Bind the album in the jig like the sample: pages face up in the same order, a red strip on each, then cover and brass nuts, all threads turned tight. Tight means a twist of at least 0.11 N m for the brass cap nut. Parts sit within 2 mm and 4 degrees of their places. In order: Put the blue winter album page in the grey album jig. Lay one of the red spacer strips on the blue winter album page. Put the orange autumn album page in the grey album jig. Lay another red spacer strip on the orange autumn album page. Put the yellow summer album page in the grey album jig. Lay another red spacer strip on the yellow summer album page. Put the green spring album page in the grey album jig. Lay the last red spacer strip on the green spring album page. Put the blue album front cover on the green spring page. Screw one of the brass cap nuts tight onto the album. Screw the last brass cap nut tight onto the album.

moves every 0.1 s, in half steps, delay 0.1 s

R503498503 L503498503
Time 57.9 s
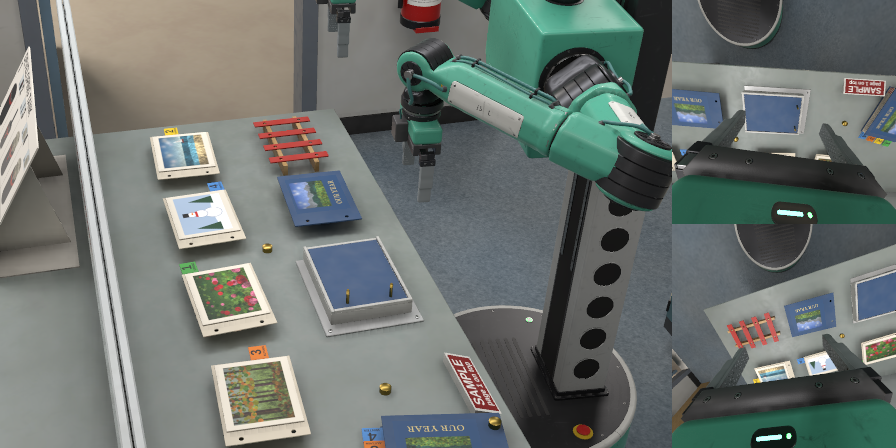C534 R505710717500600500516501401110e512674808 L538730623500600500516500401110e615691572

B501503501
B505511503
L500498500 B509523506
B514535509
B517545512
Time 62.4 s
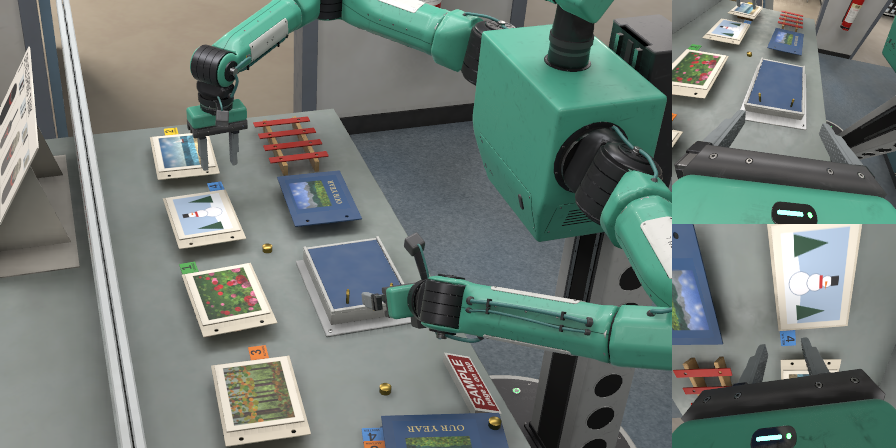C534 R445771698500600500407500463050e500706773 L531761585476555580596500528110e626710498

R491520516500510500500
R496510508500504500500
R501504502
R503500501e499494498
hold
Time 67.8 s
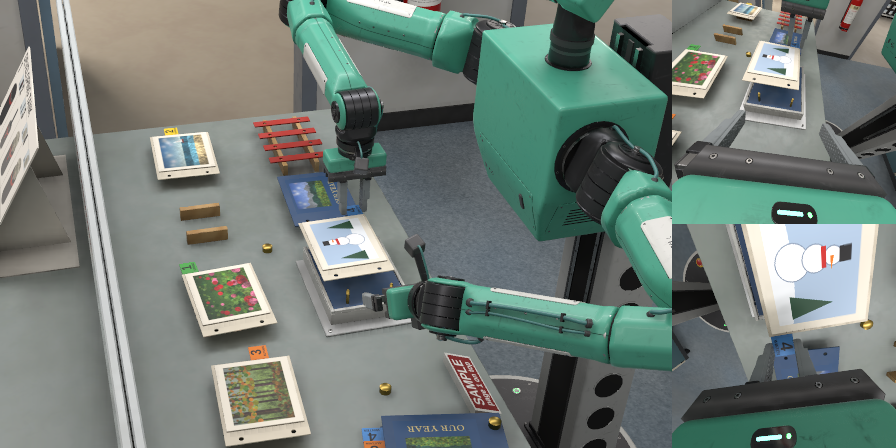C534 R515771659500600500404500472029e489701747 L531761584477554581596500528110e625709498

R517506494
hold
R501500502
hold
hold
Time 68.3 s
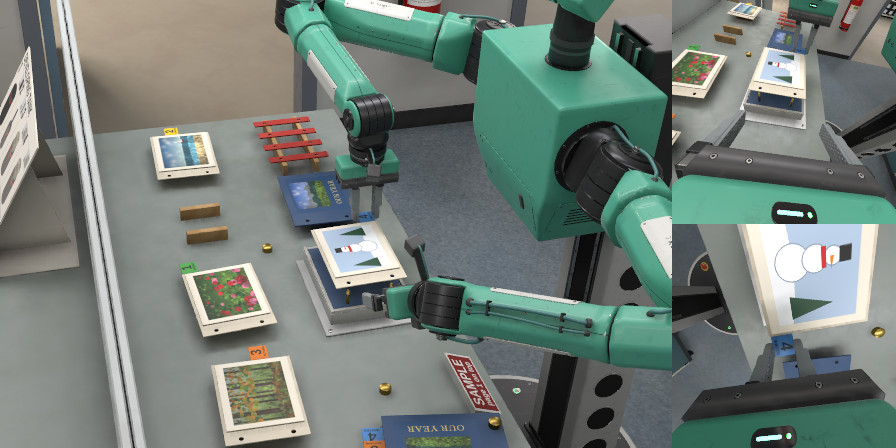C534 R519772656500600500404500473029e487702743 L531761584477554581596500528110e625709498

hold
hold
hold
R501498504
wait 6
R502500499
R501502497
R501504496
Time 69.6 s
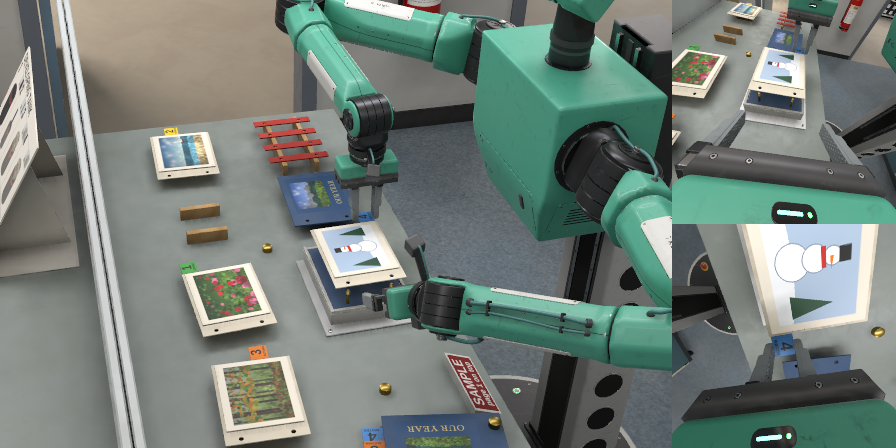C534 R519773656500600500404500473029e487702743 L531761584477554581596500528110e625709498

R502504495
R501502497
hold
hold
hold
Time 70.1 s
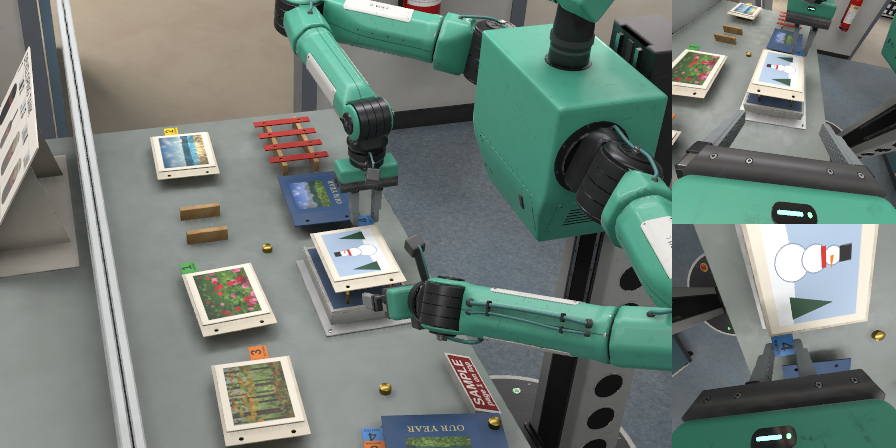C534 R519773655500600500404500473029e487703742 L531761584477554581596500528110e625709498

R503498501
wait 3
R501500502
hold
R503504501
R503506501
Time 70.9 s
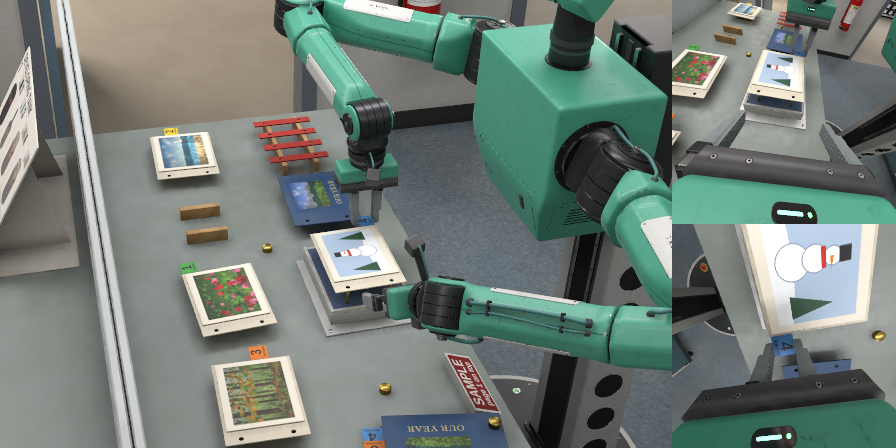C534 R519774655500600500404500473029e487703741 L531761584477554581596500528110e625709498

R503510501
R503514501
R503522501
R501526502
R501522502
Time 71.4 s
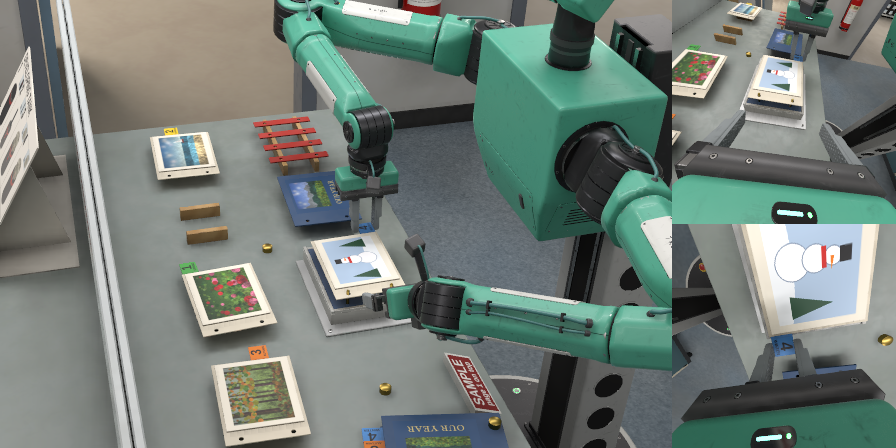C534 R519779654500600499404500473029e486706741 L531761584477554581596500528110e625709498

R501518504
hold
hold
R501498502
hold
R501500502500500500510
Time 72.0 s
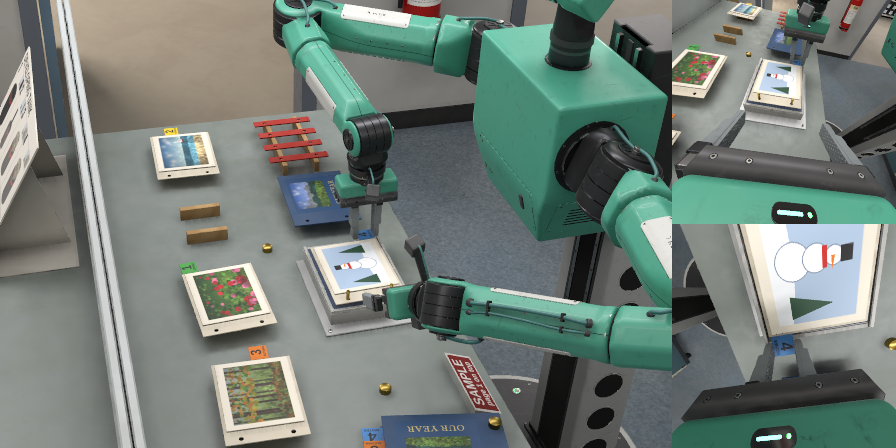C534 R519782655500600500404500473029e486708740 L531761584477554581596500528110e625709498

R501498502500500500509
hold
R506492504
R506484504
R506474504e503480501
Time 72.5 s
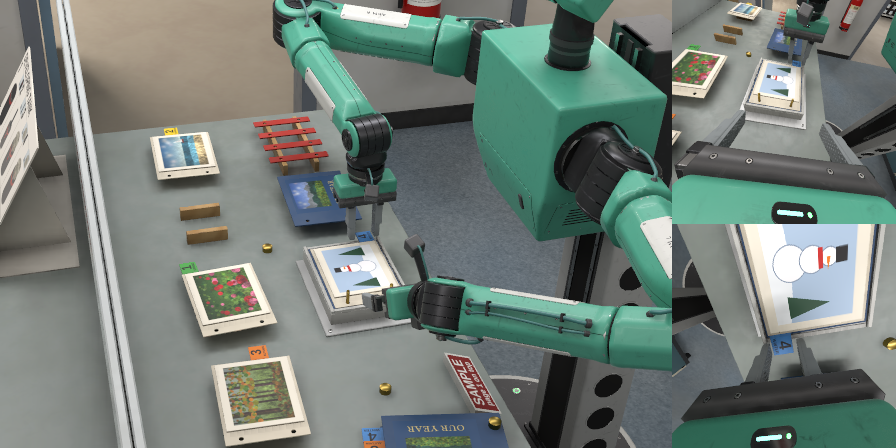C534 R518781655500600500404500473038e486707740 L531761584477554581596500528110e625709498

R500466506500502500500
R495464517500508500500
R488464532500518500500
R481472553500530500500
R473480573500542500500
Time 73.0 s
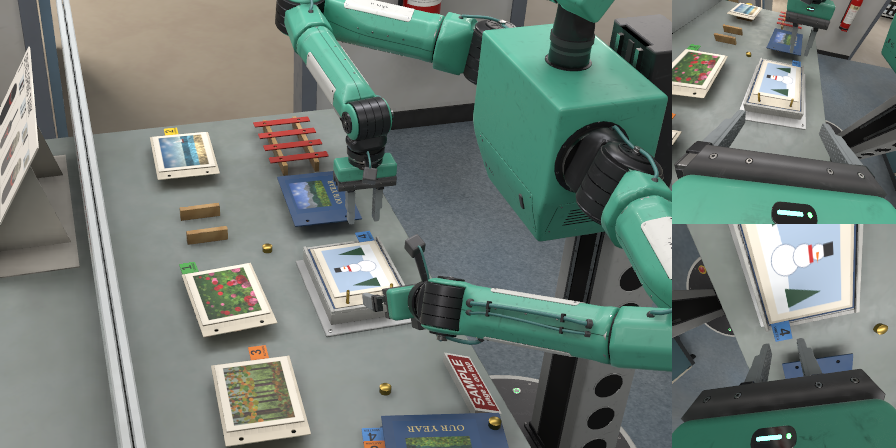C534 R517773658500600500402500479038e488702745 L531761584477554581596500528110e625709498

R464492591500552500500
R458498604500560500500e560508623
R455502609500564500500e571508619
R455502609502564499500e578510613
R455504609502564499500e582514603
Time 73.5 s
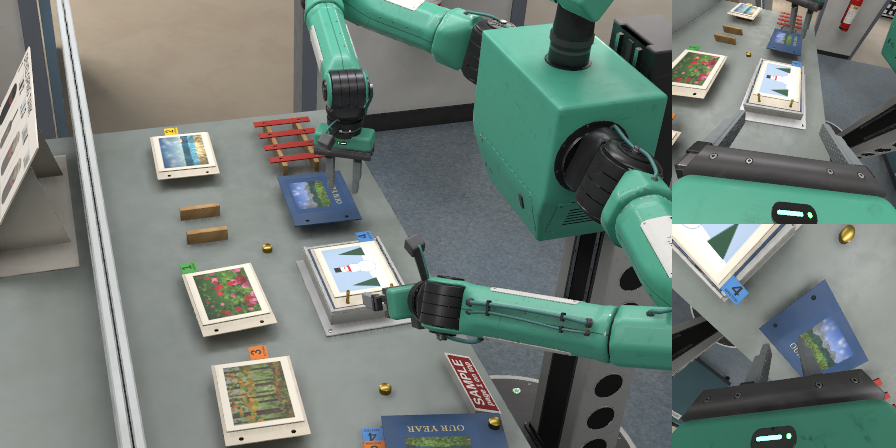C534 R506771685500600499406500533038e506704780 L531761585477554581596500528110e625710498

R455502609500564500500
R454502609500564500500
R454502609502564499500
R455502603502562499500
R457504596501558502500
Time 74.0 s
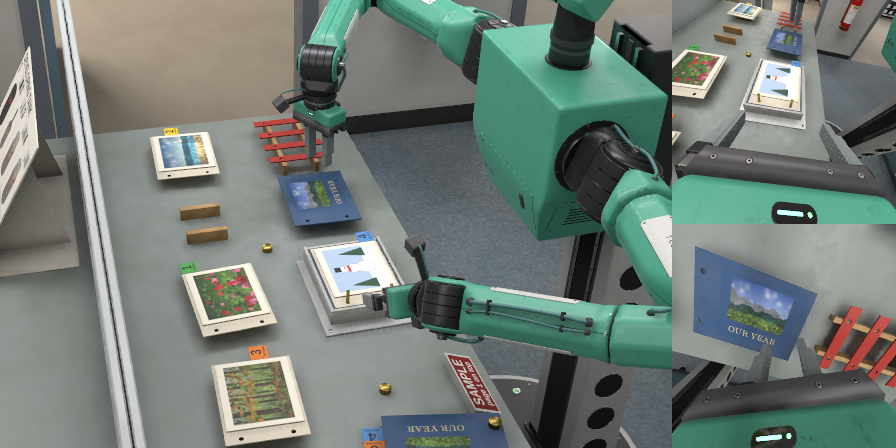C534 R494772714501600499440501580038e530709802 L531761585477555581596500528110e625709498

R465506580501548502500
R475508562502536499500
R484508539502524499500
R491508522501512502500
R498506507501504502500
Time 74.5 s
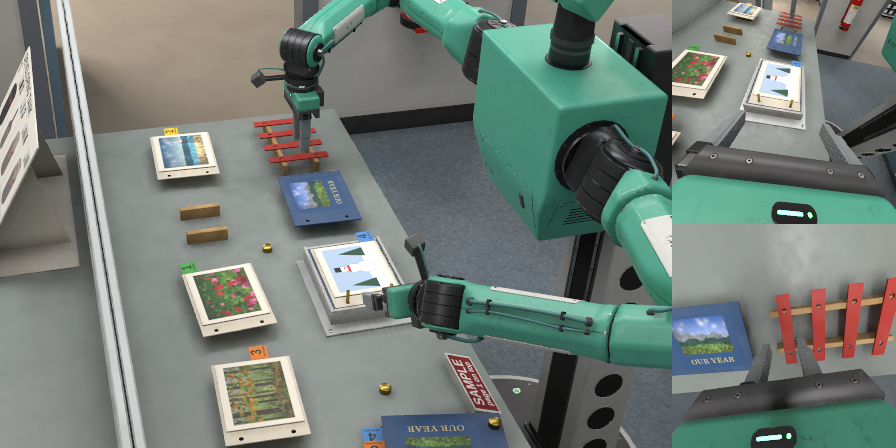C534 R487774731501600500471501596038e539712808 L531761585477555581596500528110e625709498

R501504502
R502500499500500500500
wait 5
R502498499
hold
hold
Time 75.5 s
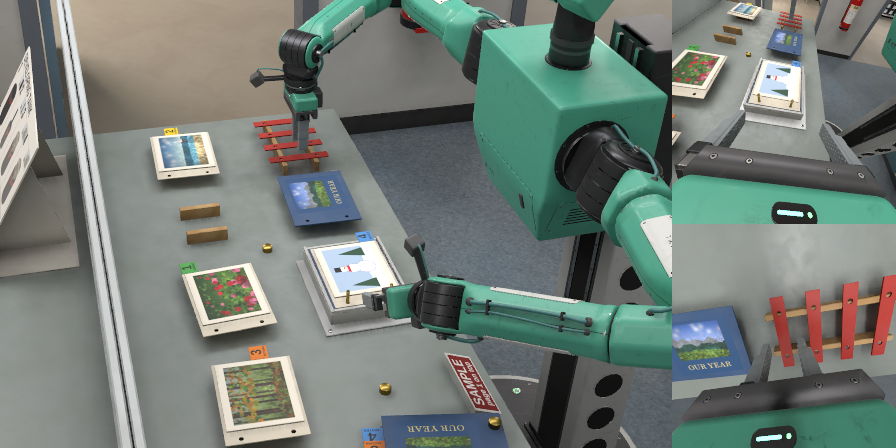C534 R486775732500600500473500596038e540712808 L531761585477555581596500528110e625709498

hold
R502500499
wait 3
R502504499
R500512500
R497522499
R497528499
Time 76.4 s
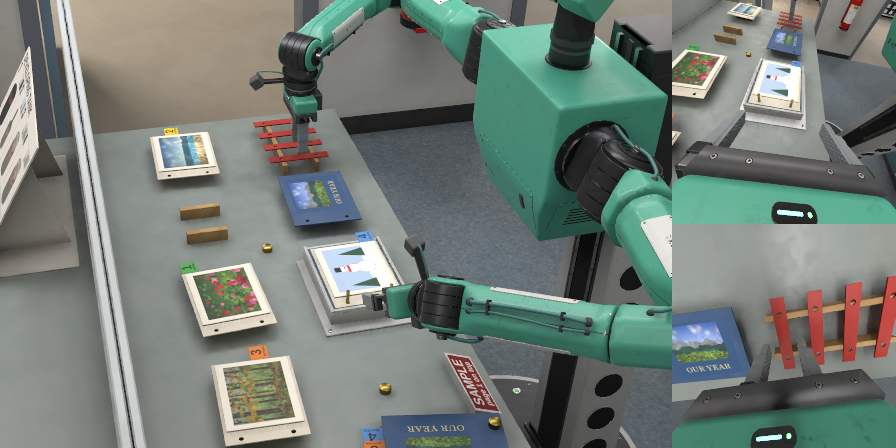C534 R486778731500600500473500596038e539713808 L531761585477555581596500528110e625709498

R497526499
R500522500
R502514499
R503508501
hold
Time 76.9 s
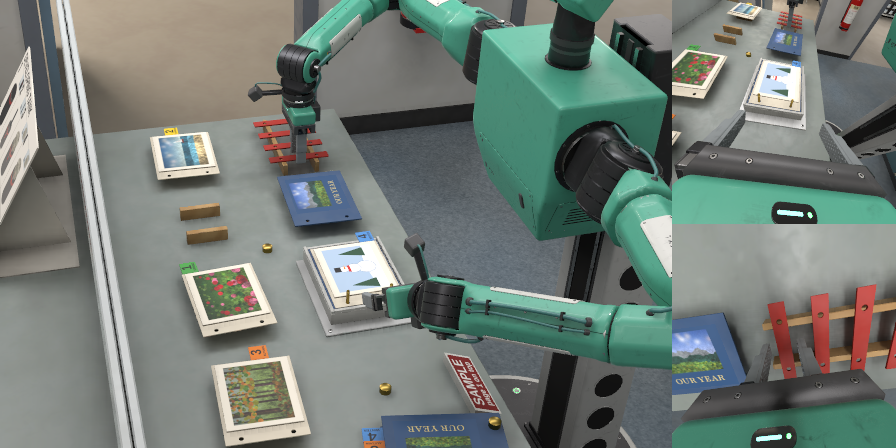C534 R485784731500600500473500596038e538713807 L531761585477555581596500528110e625709498

R502500499
R502500499500500500462
hold
hold
hold
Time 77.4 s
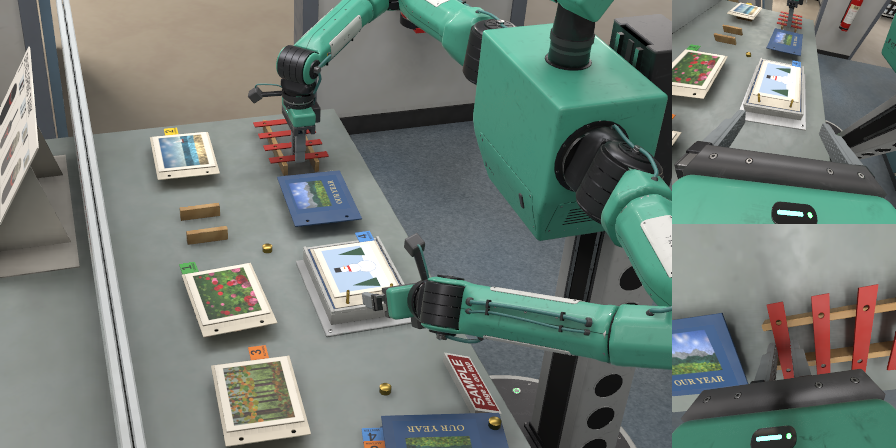C534 R485784731500600500473500596020e538713807 L531761585477555581596500528110e625709498

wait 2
R503492501
R502484499
R502474495
R504466488e492488494
R511458471e481484488
R518456454e468482482
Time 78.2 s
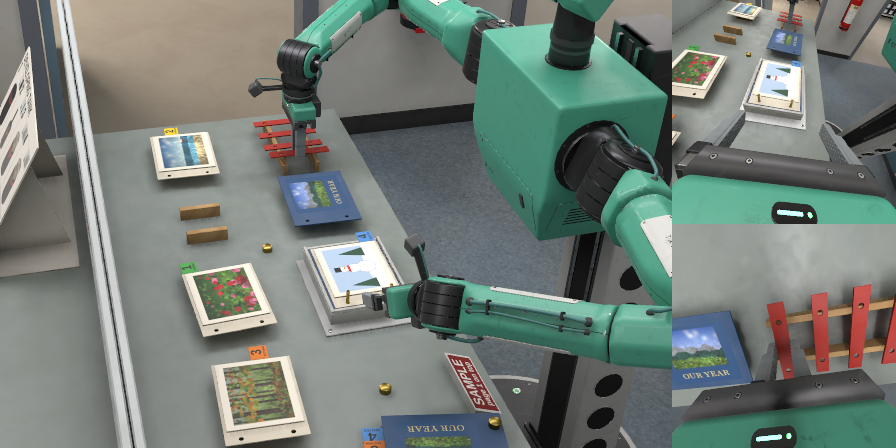C534 R486778729500600500473500596020e536711806 L531761585477555581596500528110e625709498

R524460430
R528468410
R531480396
R533488389
R536494386499500498500e406476414
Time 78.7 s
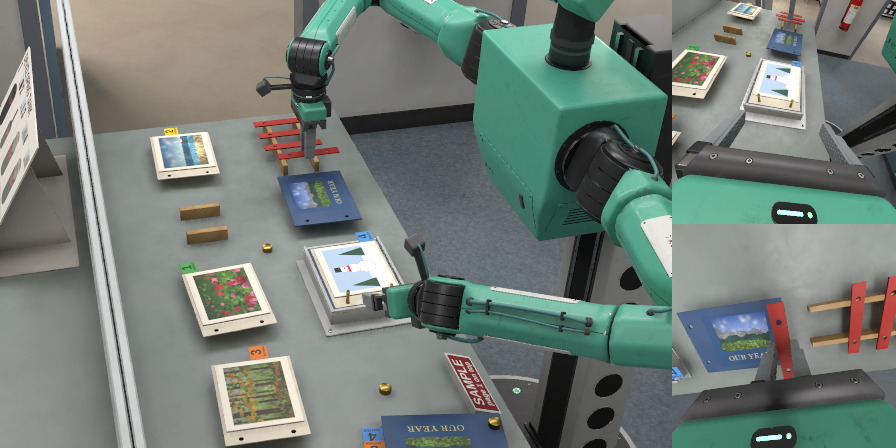C534 R491770710499600500473500596020e523707797 L531761585477555581596500528110e625709498

R536496386e409476403
R534498386500500500500e414478392 L503498501
R534498386e421486388
R534498384500500500500e427486377
R534498386
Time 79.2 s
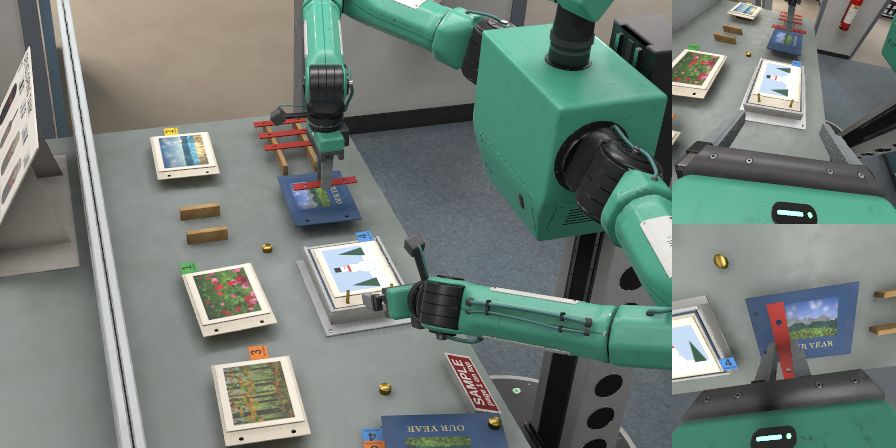C534 R500770679500600500473500596020e500702771 L531761585477555581596500528110e625709498

R534498386
R534498386
R534498386e467496370
R532498387e478494370
R532498385e487496371
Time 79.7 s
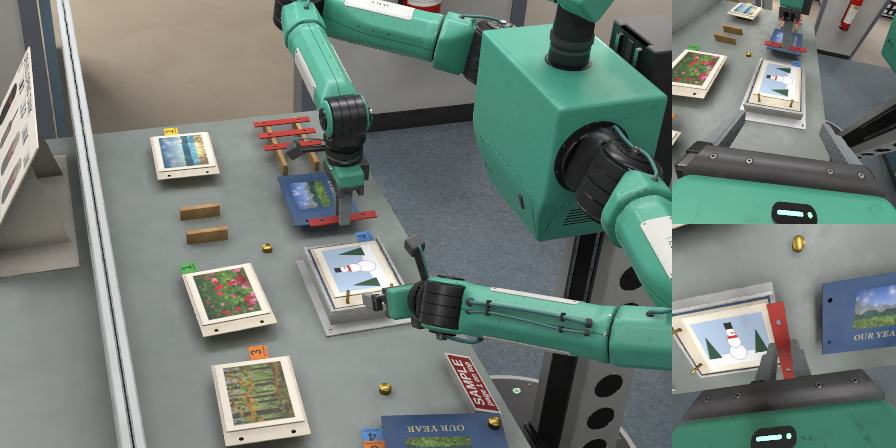C534 R510769644500600500473500596020e485699730 L531761584477555581596500528110e625709498

R532500387
R533498389
R531500396
R527502412
R520504431
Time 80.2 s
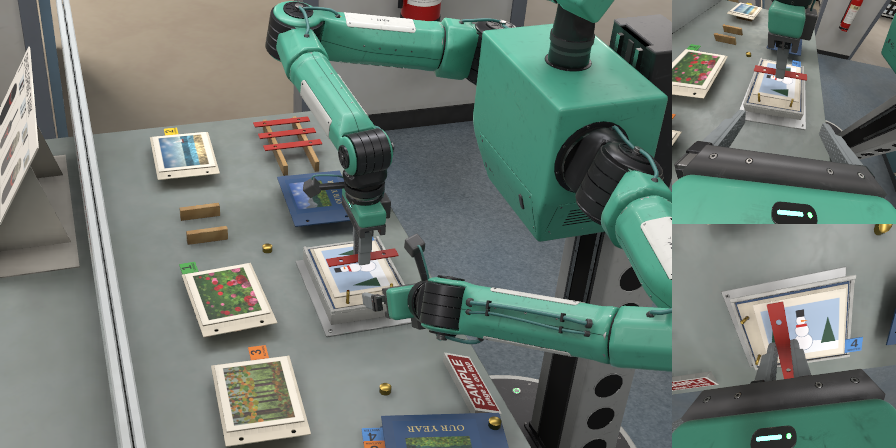C534 R517770617500600500473500596020e486700703 L531761584477554581596500528110e625709498

R514504455
R508504474
R503504490
hold
hold
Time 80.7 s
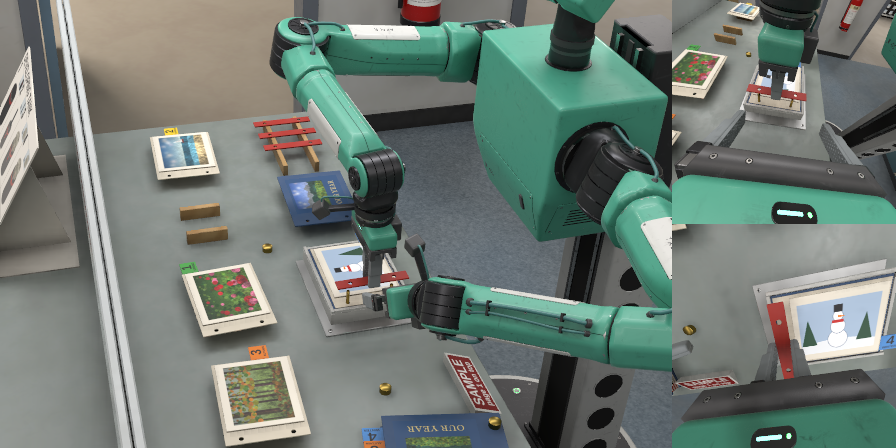C534 R521771605500600500473500596020e488702692 L531761584477554581596500528110e625709498

R501500504
hold
hold
hold
hold
hold
R501498504
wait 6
R501500504
R501502504
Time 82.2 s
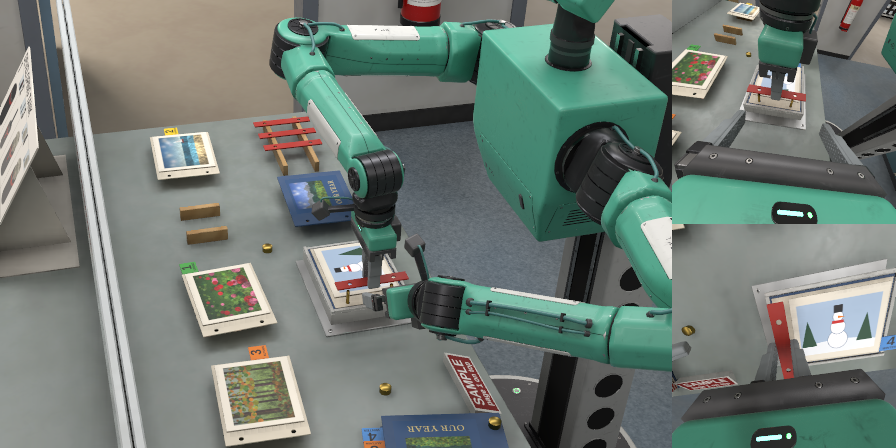C534 R520771605500600499473501596020e488702692 L531761584477554581596500528110e625709498

R499506504500502500500
R498508505
R498508505
R499504503
R501502502
